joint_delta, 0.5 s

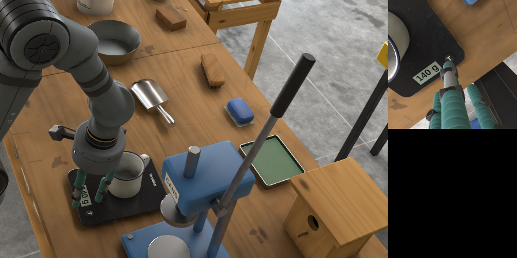R joints 17 -21 19 136 -1 39 -14, 430 -5 94, -13 7 -99, 0 -100 -7, 45. Torso joints 841. Camera 196 -655 1055, 42 56 -72, 88 -45 16

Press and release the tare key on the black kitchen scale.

R504501606506578389473463
